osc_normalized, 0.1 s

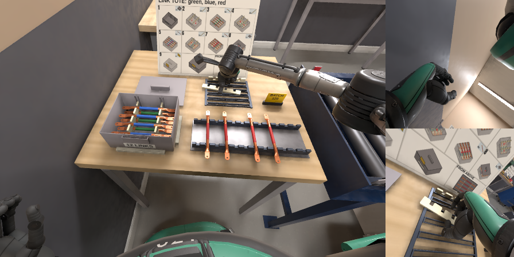R 646 -235 15, 0 0 -100, 90 -43 0, 20, tips 17 22 106, 17 71 107, 7 43 74, -10 40 66, -21 39 60. L 205 245 193, 65 -45 61, -16 -87 -46, 21, tips 15 -29 124, 21 -64 126, 4 -65 125, -12 -65 122, -28 -67 110. Base. Head -10 49. Camera 114 -13 481, 58 -11 -81, -17 -99 1

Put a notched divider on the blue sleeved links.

[-0.002, -0.001, -0.016, 0.000, 0.000, 0.000, 0.57, 0.000, 0.000, 0.000, 0.000, 0.000, 0.000, 0.000, 0.000, 0.000, 0.000, 0.000, 0.000, 0.000, 0.000, 0.000, 0.000, 0.000, 0.000, 0.000, 0.000, 0.000, 0.57, 0.000, 0.000, 0.000, 0.000, 0.000, 0.000, 0.000, 0.000, 0.000, 0.000, 0.000, 0.000, 0.000, 0.000, 0.000, 0.000, 0.000, 0.000, 0.000, 0.000]
